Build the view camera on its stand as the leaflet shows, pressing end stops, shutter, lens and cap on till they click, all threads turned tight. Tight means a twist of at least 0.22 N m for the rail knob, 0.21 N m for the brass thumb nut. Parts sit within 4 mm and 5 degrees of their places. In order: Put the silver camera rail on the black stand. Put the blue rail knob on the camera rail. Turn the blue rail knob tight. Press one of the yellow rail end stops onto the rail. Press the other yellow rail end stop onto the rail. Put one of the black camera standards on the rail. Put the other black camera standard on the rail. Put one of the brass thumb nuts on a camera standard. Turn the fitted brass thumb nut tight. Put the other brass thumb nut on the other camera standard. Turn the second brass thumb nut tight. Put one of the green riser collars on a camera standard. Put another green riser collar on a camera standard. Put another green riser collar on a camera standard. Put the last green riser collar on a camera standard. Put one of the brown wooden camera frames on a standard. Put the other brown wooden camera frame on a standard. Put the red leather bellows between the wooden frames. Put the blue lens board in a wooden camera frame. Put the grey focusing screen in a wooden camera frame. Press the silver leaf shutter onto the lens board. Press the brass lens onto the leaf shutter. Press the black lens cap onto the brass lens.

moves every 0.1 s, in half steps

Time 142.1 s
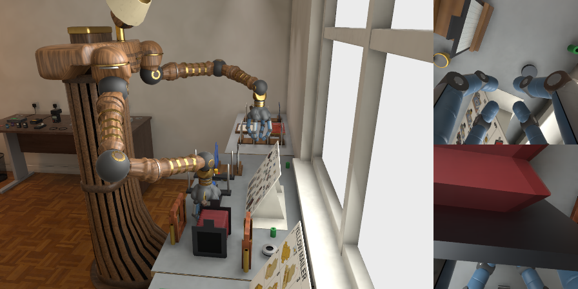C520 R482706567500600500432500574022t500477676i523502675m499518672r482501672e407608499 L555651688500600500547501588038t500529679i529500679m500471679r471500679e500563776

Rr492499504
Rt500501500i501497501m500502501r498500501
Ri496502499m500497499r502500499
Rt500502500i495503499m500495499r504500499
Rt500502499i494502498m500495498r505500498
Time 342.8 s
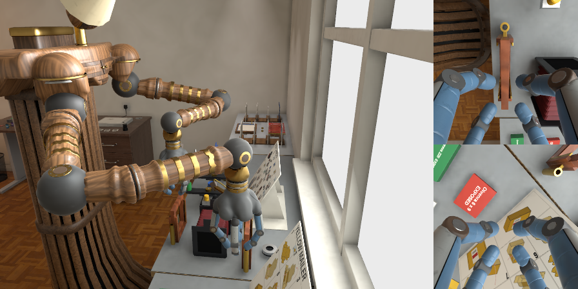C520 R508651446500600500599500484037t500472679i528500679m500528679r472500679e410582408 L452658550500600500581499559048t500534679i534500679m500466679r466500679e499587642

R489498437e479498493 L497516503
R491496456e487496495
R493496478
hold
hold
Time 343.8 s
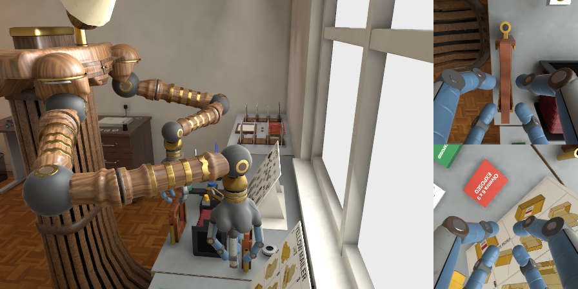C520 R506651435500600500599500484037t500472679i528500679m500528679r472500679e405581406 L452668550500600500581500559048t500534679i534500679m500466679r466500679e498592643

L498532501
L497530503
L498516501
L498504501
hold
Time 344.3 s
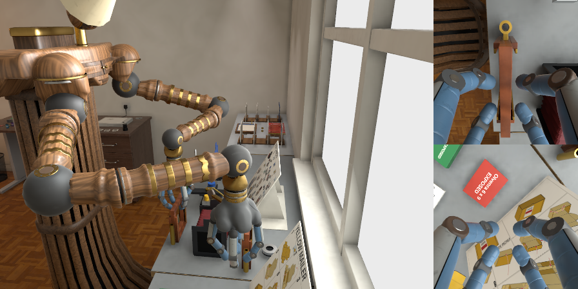C520 R506650435500600500599500484037t500472679i528500679m500528679r472500679e405581406 L452674550500600500581500559048t500534679i534500679m500466679r466500679e497595643

Lt500497500i498500500m500503500r502500500
Lt500492500i492500500m500509500r508500500
Lt500488500i489500500m500513500r512500500
Lt500488500i488500500m500513499r512500500
Li489500500m500507499r511500500
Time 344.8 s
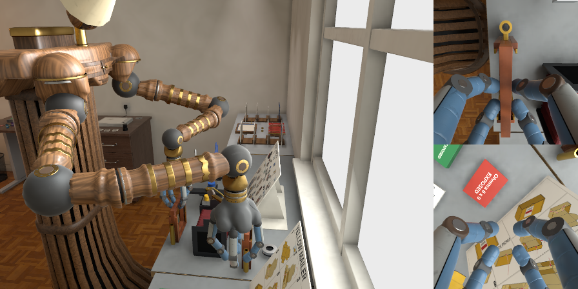C520 R506651435500600500599500484037t500472679i528500679m500528679r472500679e405581406 L452674550500600500581500559026t500522680i523500679m500477680r477500679e497595643

Lt500501500i498500500m500501499r503500500
Lt500495497i494501496m499509496r506499496
Lt500490494i488502492m499516492r512499492
Lt500486492i482502489m499521489r517498489
Li484502491m498518490
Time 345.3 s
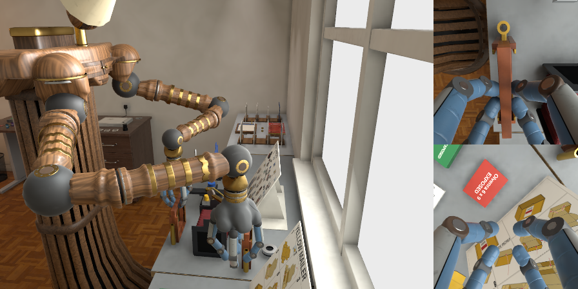C520 R506651435500600500599500484037t500472679i528500679m500528679r472500679e405581406 L452674550500600500581500559019t500520678i520497677m503482678r481503677e497596643

Li485504491m496515491r514496492
Lt500489494i486506492m494515492r513495493
Li486507492r513494493
hold
Li486508492r513493493
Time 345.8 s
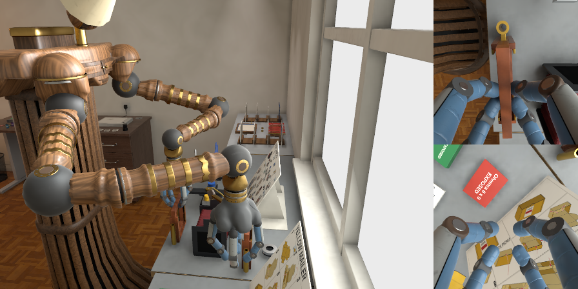C520 R506650435500600500599500484037t500472679i528500679m500528679r472500679e405581406 L452674550500600500581500559018t500520678i519497677m503482678r481503677e497596643

L500496502
Li486509492m493515491
hold
Li486510492m492515491r513492493
hold
Li486511492m491514492r513491493
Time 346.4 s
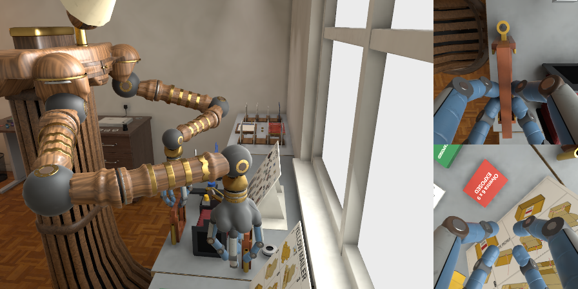C520 R506651435500600500599500484037t500472679i528500679m500528679r472500679e405581406 L452674550500600500581500559019t500520678i519497677m503482678r481503677e497595643

L497482503
L497456503i486512492r513490493
L500436502
L500426502
L497420503500498500500t501489494m490514492e513454499
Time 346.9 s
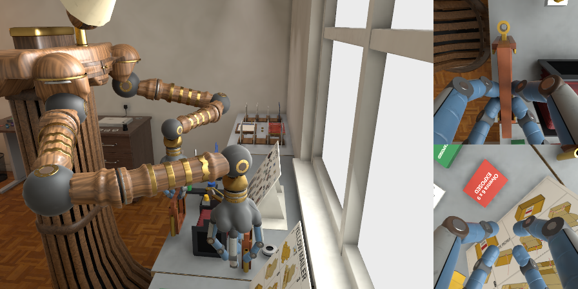C520 R506651435500600500599500484037t500472679i528500679m500528679r472500679e405581406 L452662550500600500581500559019t500520678i519498677m503482678r481503677e499590643

L500414506500494500500
L504408516500486500500t501488494m489514492r514489492
L510402527500480500500
L515400539500476500500
L520404551502472500500e499446551
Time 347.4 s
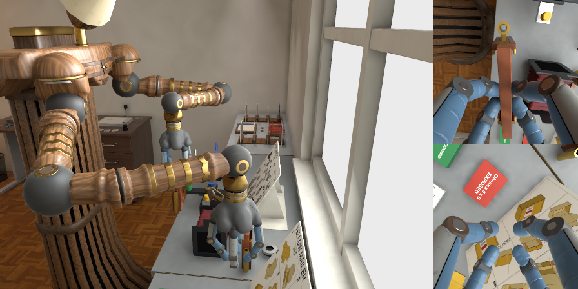C520 R506651435500600500599500484037t500472679i528500679m500528679r472500679e405581406 L455637555501600499572500570019t500520678i519498677m502482678r481502677e501577648

L524410560502470500500e494446564
L527416565502468500500t501488493i487512492m488515491r514488492e489454576
L527422571501468502500e481458584
Re506500501 L532428578502466500500e473460590
L534434583502464500500e461434604
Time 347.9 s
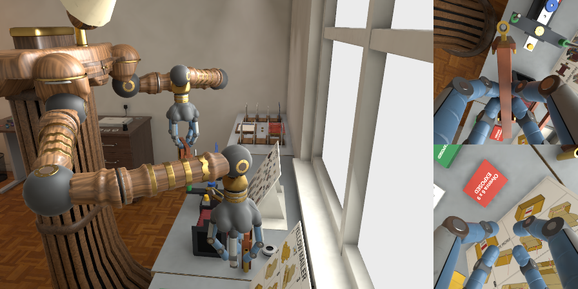C520 R506650435500600500599500484037t500472679i528500679m500528679r472500679e405581406 L462615573501600500548500588019t500520678i519498677m502482678r481502677e496563669

L536442586502464500500e449422609
L537448590502464500500e434414613
L536456592502464500500e424426611
L539462590500462500500e423458600
L539470590500462500500e426484588
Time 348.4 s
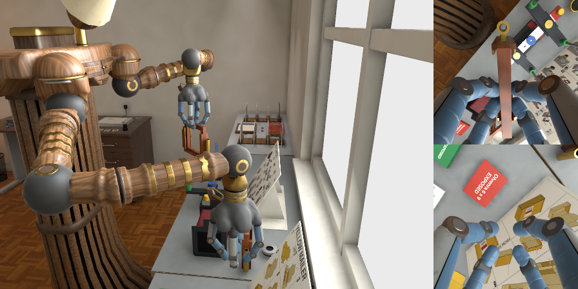C520 R506650435500600500599500484037t500472679i528500679m500528679r472500679e405581406 L473602597500600500514500599019t500520678i519497677m502482678r481502677e477545700

L539480590502464500500e431498577
L537488590502464499500e430502571
L535496588502462499500e432508565
L534502585502462499500t501488493e436512556
L532512583502462499500t501488493e438512550
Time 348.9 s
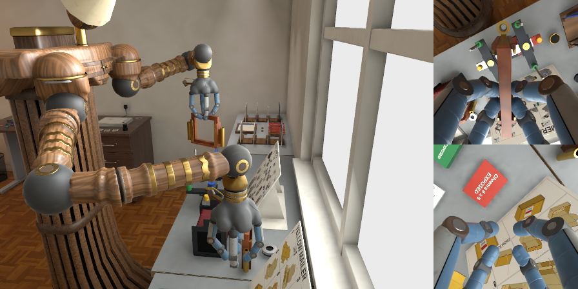C520 R506650435500600500599500484037t500472679i528500679m500528679r472500679e405581406 L483600621500600501479499598019t500520678i519497677m502482678r481502677e457546720

L532520578502464499500t501488493e443518543
L530530570502464499500t501488493e452520535
L524540560500464498500t501488493e458522526
L516544543500470498500t501488493e473524516
L507542522502480499500t501488493i486512492e492522506
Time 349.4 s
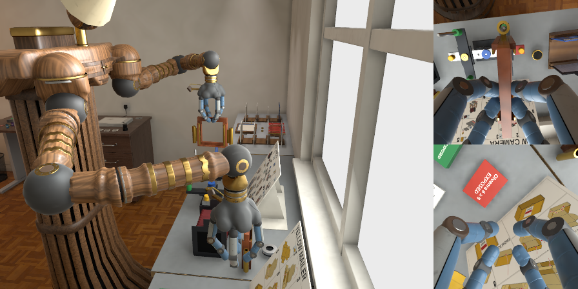C520 R506650435500600500599500484037t500472679i528500679m500528679r472500679e405581406 L491609639500600501448499585019t500520678i519497677m502482678r481502677e443553730

L502530507502490499500t501488493r513488492e501516502
L500512500t501488493e504504499
Lt501488493
Lt502488493
Lt502488493
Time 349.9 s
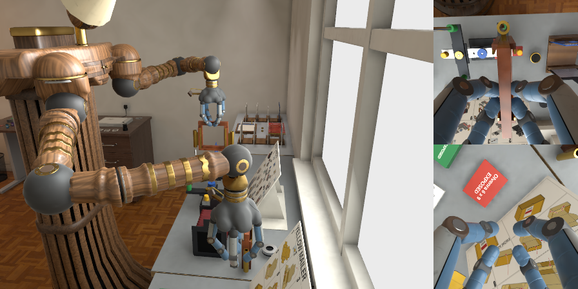C520 R506650435500600500599500484037t500472679i528500679m500528679r472500679e405581406 L491614639500600502444499583019t500520678i519497677m502482678r481502677e442554730

Lt502488493
Lt502488493
L496498499t502488493
Lt502488493
Lt502488493
Lt502488493
Lt502488493
Lt502488493
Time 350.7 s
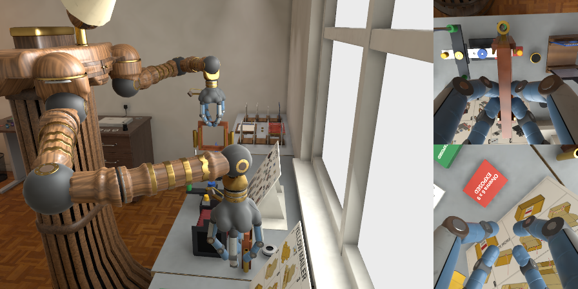C520 R506650435500600500599500484037t500472679i528500679m500528679r472500679e405581406 L491614639500600502444498583019t500520678i519497677m502482678r481502677e443554730

L498500500498500500500t502488493
Lt502488493
L496502501t502488493
L496506501500498500500t502488493
L498506501t502487493
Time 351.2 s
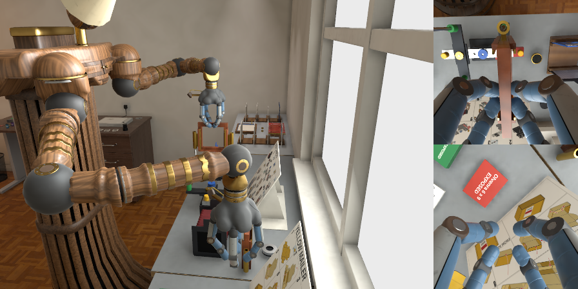C520 R506650435500600500599500484037t500472679i528500679m500528679r472500679e405581406 L491616639500600501444499583019t500520678i519497677m502482678r481502677e442556730

L498506500t502487493
L498506500t502487493
L498506501t502487493
L498504501t502487493
L498506501t502487493
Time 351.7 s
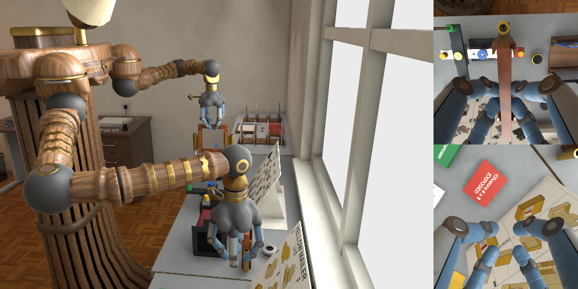C520 R506650435500600500599500484037t500472679i528500679m500528679r472500679e405581406 L491618639500600501444499583019t500520678i519497677m502482678r481502677e442557730

L498506500t502487493
L498506500t502487493
Lt502487493
Lt502487493
Lt502487493
Lt502487492
Lt502487492
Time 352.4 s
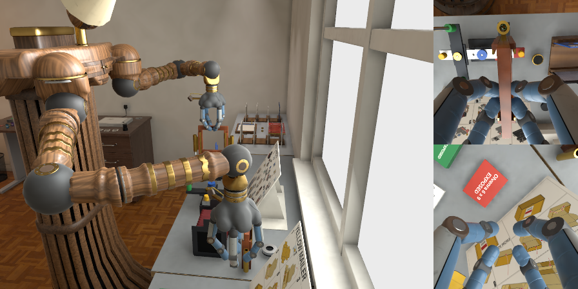C520 R506650435500600500599500484037t500472679i528500679m500528679r472500679e405581406 L491620639500600501444499583019t500520678i519497677m502482678r481502677e442559730

L498502501t502487493
L498524501t502487493
L496550501t502487493
L498568501t502487493e500542502
L498572501t502487493e500538500
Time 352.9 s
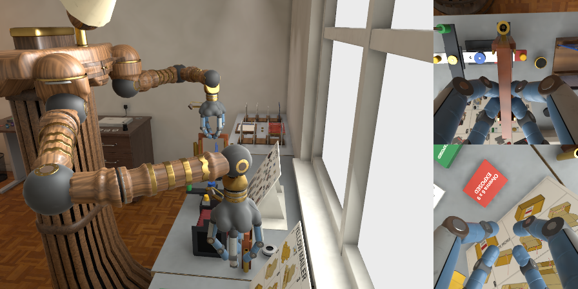C520 R506651435500600500599500484037t500472679i528500679m500528679r472500679e405581406 L491632639500600501444499583019t500520678i519497677m502482678r481502677e442565730

L498562500t502487493
L498548500t502487493
L498536501t502487493
L498526501500502500500t502490495i490504495m496512494r510496495
L498512501t501497498i496503498m497504498r504497498
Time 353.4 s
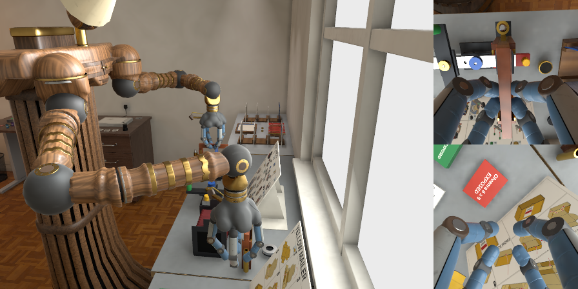C520 R506650435500600500599500484037t500472679i528500679m500528679r472500679e405581406 L491644639500600501444499583019t500520678i520497677m503482678r481503677e441573730

Lt500501500i501500500m500499500r499500500
Lt500501500i501501500m499499500r498499500
Lt500502500i502501500m499498500r498499500
Lt500502500i502501500m499498500r497499500
Lt500506500i506502500m498492500r494499500
Lt500511500i512503501m497487500r488498501
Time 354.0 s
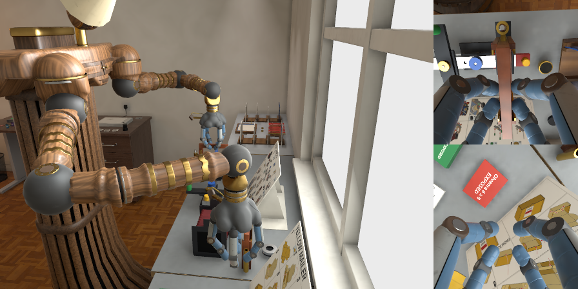C520 R506650435500600500599500484037t500472679i528500679m500528679r472500679e405581406 L491644639500600501444499583030t500526678i524498677m502476678r476502677e441573730

Lm498489500r489498501
Lt500505500i506502501m499494501r494498501
Lt500501501r498499501
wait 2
Lm499500500
hold
L498494500
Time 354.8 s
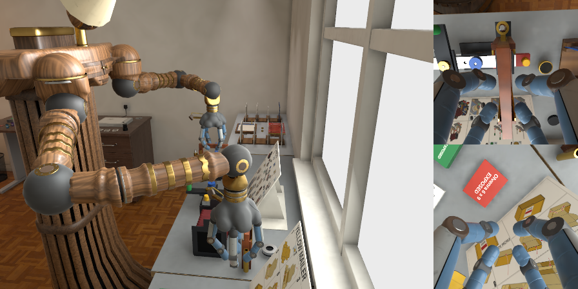C520 R506650435500600500599500484037t500472679i528500679m500528679r472500679e405581406 L491644639500600501444499583046t500533679i533500678m500467679r467500679e441573730

L498474500
L498452500
L500448492
L503456480t500501500i501500501m500499500r499500500e528474487
L509470457500498500500e550480474
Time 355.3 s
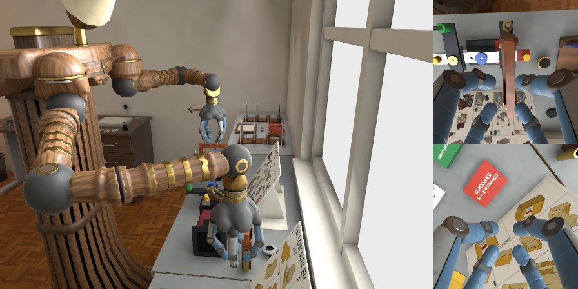C520 R506650435500600500599500484037t500472679i528500679m500528679r472500679e405581406 L492633636500600501444499583047t500533679i533500679m500467679r467500679e444567729

L515480432i501500500e575484455
L519490412e592490439
L522494400
L522500398498498500500
L520504398
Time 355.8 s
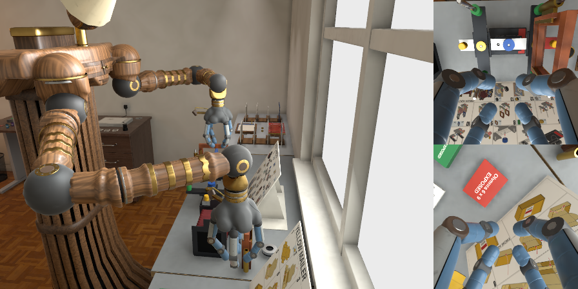C520 R506651435500600500599500484037t500472679i528500679m500528679r472500679e405581406 L498631610500600502443499582048t500534679i534500679m500466679r466500679e468565712

L520506400e581502411
L522508400
L522510400
L522512400
L522514400499498498500e553512406
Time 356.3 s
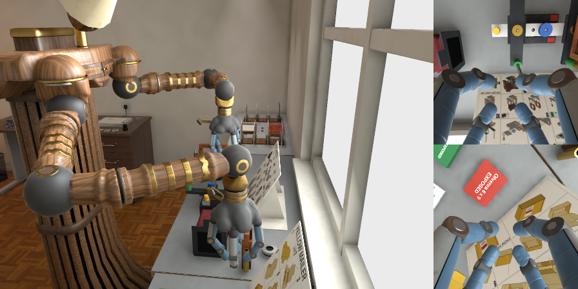C520 R506651435500600500599500484037t500472679i528500679m500528679r472500679e405581406 L505634582500600502443498582048t500534679i534500679m500466679r466500679e488567687

L522516400e547506407
L521516402e540508407
L523518403e535514404
L523518403496500499500e529514402
L521520402496498499500e524512405
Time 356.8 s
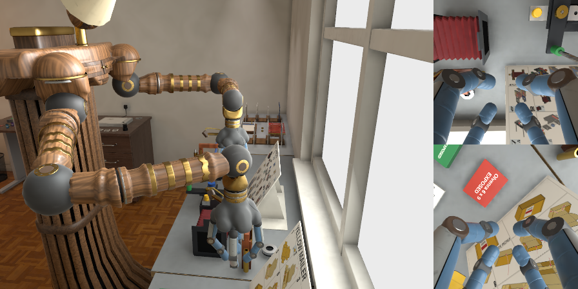C520 R506651435500600500599500484037t500472679i528500679m500528679r472500679e405580406 L511639554499600501442499581048t500534679i534500679m500466679r466500679e499568659

L523520403
L523520403
L522522405
L522528407e503516400
L522530407e498510402
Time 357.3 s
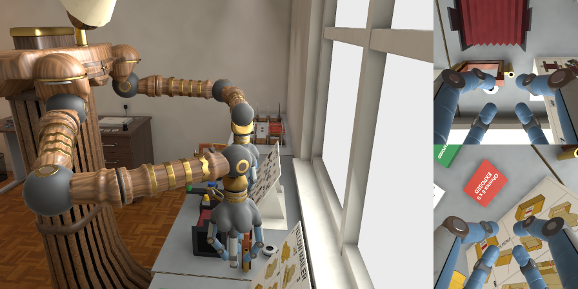C520 R506650435500600500599500484037t500472679i528500679m500528679r472500679e405581406 L518646526499600501441498581048t500534679i534500679m500466679r466500679e502572632

L521534408497498497500e494516403
L519542418e489526406
L517544432e486524424
L512544462
L505540489
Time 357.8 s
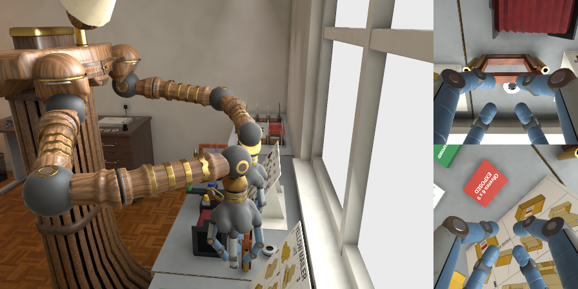C520 R506651435500600500599500484037t500472679i528500679m500528679r472500679e405581406 L522658508499600501441499580048t500534679i534500679m500466679r466500679e500577610

L501522502
L501506504
hold
hold
L497524503
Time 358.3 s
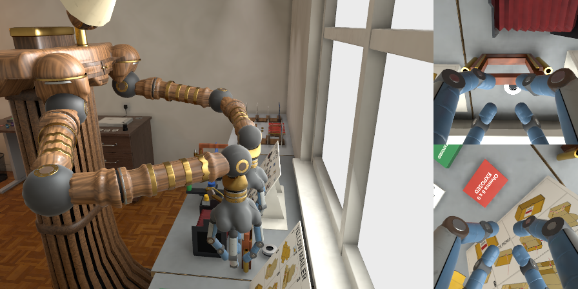C520 R506650435500600500599500484037t500472679i528500679m500528679r472500679e405581406 L522660507500600500441500580048t500534679i534500679m500466679r466500679e500579610

L497546505
L497548505
L499538504e494516490
L497534503
L497526503
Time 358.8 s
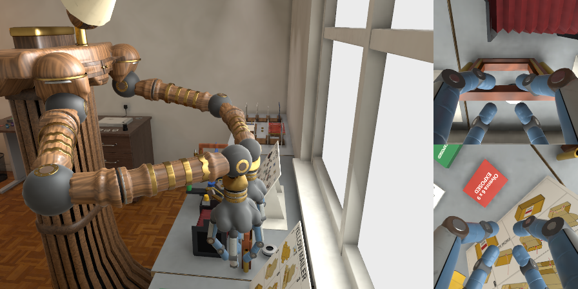C520 R506650435500600500599500484037t500472679i528500679m500528679r472500679e405580406 L522673508500600500441500580048t500534679i534500679m500466679r466500679e498585609

L497514503
hold
hold
Lt500494500i495500500m500506500r505500500
Lt500488500i489500500m500511500r511500500
Lt500487500i488500500m500512500r512500500
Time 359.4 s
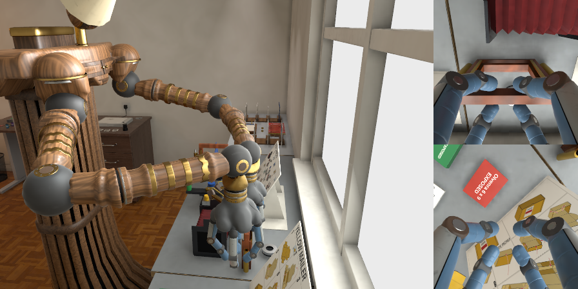C520 R506651435500600500599500484037t500472679i528500679m500528679r472500679e405580406 L522674508500600500441500580033t500526679i528500679m500473679r473500679e498586609

Lt500489500i488500500m500512500r513500500
Lt500499499i499500499m500502499r502500499
Lt500496496i495500496m501506495r506500495
Lt500492494i491499493m501511492r510501492
Lt500492495i492499495m502510494r509501494
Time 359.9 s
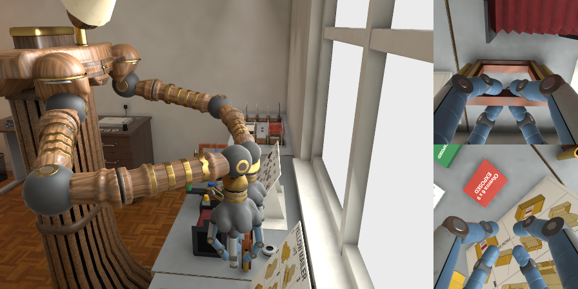C520 R506651435500600500599500484037t500472679i528500679m500528679r472500679e405580406 L522674508500600500441500580022t500521678i521501677m499479677r479498677e498586609

Lm502507496r507503496
hold
Li494497497r507505497
hold
hold
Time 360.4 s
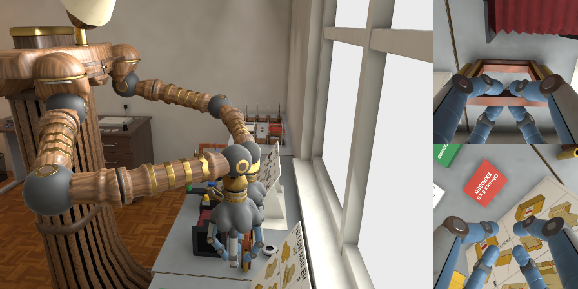C520 R506650435500600500599500484037t500472679i528500679m500528679r472500679e405580406 L522674508500600500441500580022t500521678i521501677m498479677r479498677e498586609

hold
Li494496497m504507497r507506496
L497494503
hold
L499494504
Li494496497m504507496r507507496
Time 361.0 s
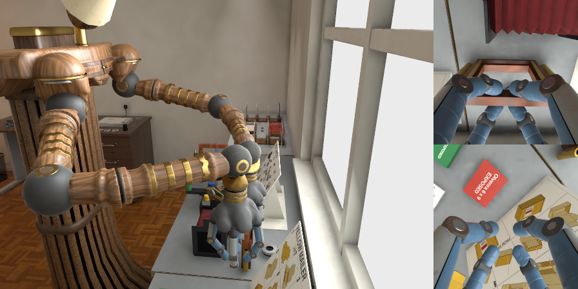C520 R506651435500600500599500484037t500472679i528500679m500528679r472500679e405580406 L522674508500600500441500580022t500521678i521501677m499479677r479499677e498586609

hold
L498492501
L498470501
L497446503i494495497m505506497r507508496
L497428503e507464498
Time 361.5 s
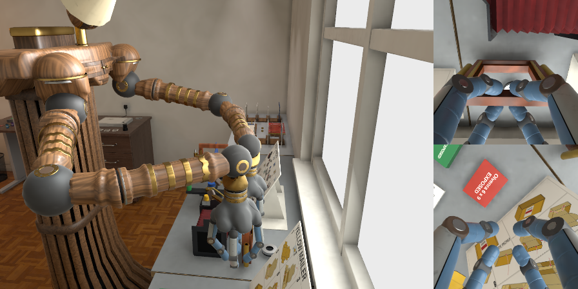C520 R506651435500600500599500484037t500472679i528500679m500528679r472500679e405580406 L522666508500600500441501580022t500521678i521501677m499479677r479499677e499584610

L497426503t500492495i493495496m505508495r509508495e507460498
L497426505500506500500t500491495i491495495m505510495r510508494e505466495
L495426513502514500500t500489494i489495494m506511494r512509493e505464505
L486420529502522500500e508458525
L480416546500530500500e510462542
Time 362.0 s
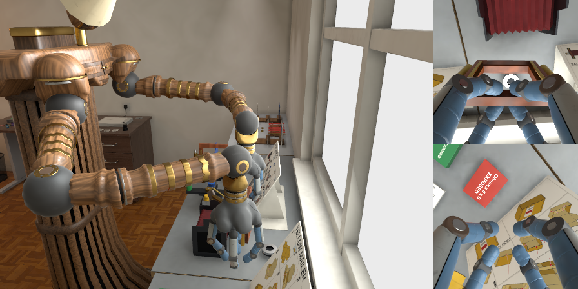C520 R506651435500600500599500484037t500472679i528500679m500528679r472500679e405581406 L520646513501600500451500587021t500521677i520501676m499480676r479499676e501572615

L474414559500532502500i490494494e509462554
L472416567500532502500e506462555
Re509506504 L469424573501534502500e507464562
L467428574501534502500e503466561
Re508506502 L466432576501534502500e498472565
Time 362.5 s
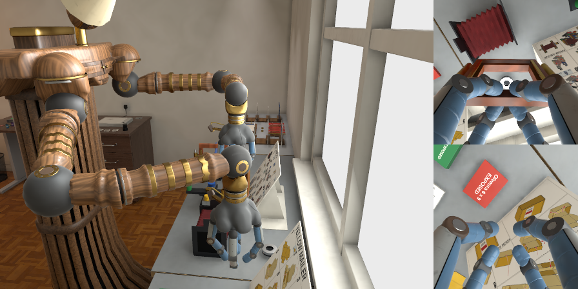C520 R506651435500600500599500484037t500472679i528500679m500528679r472500679e405581406 L512625531500600499481501598021t500521677i520501676m498480676r479499676e503562634

L467430578502534500500e496472565
L464438584501536502500e492476570
L464442586501536502500e489478576
L463448588501536502500e486482571
L463454588501536502500i490493495m507511494r512510493e483490574
